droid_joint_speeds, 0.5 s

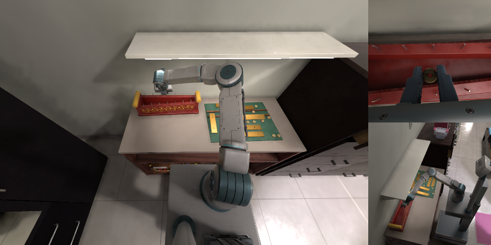R joints 10 65 68 90 85 -61 80, 665 287 179, 50 4 -86, 8 -100 0, 19. Torso joints 536. Base. Camera -5 150 776, 57 0 -82, 1 -100 0

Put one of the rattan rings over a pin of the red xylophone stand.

[-0.46, 0.14, -0.03, -0.50, 0.05, -0.15, -0.07, 0.85, 0.000, 0.000, 0.000, 0.000]
